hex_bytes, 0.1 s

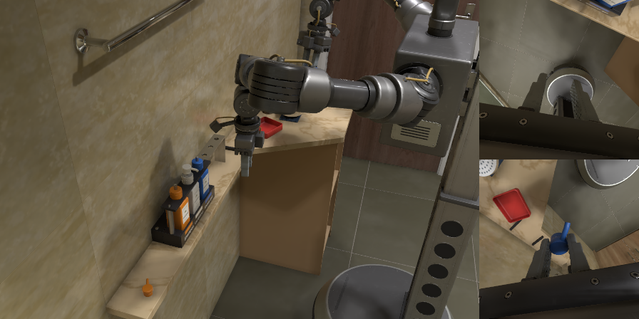R 241 632 1538, -15 98 -14, 69 0 -73, 25. L 20 731 1071, 0 100 0, 19 0 98, 37. Base. Camera 1743, 0 55 84, 100 0 0

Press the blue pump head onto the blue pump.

7F57FC7FE800800800E3D8077F8806800800800AA88F28068C2
